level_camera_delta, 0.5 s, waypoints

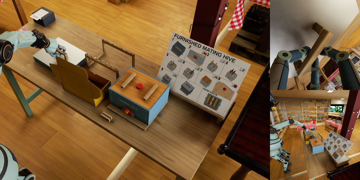R -465 1207 1293, 35 81 47, 48 -59 65, 19, tips 0 -20 147, 14 8 146, -14 8 147. Base. Camera 1284, 0 78 63, 100 0 0

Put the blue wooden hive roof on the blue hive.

R500500500500500500489t500502500i493495500m508495500 B500500500
